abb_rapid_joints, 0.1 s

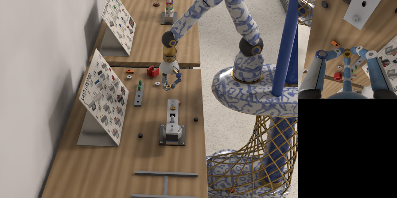R joints -19 21 2 114 -2 45 22, 445 140 1004, 1 -1 -100, 100 0 1, 18, tips 0 -17 146, 15 9 146, -15 9 146. Torso joints 595. Base. Camera 408 1770 2142, 7 -80 -60, -100 -7 -2
MoveAbsJ [-19.0,20.6,1.6,114.1,-1.6,45.0,21.6], vmax, fine, tool0;
g_MoveTo 18.1;
Set_thumb [0.0,-16.8,145.8];
Set_index [14.9,8.6,146.2];
Set_middle [-14.7,8.6,146.3];
Set_torso [594.6];
Set_base [0.0,0.0,0.0];

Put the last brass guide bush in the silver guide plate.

MoveAbsJ [-24.6,21.6,3.0,109.7,-1.9,48.4,28.7], vmax, fine, tool0;
g_MoveTo 3.3;
Set_thumb [0.0,-0.2,137.2];
Set_index [-7.2,-4.5,132.5];
Set_middle [7.5,-3.9,131.8];
Set_base [-0.3,-0.2,0.0];
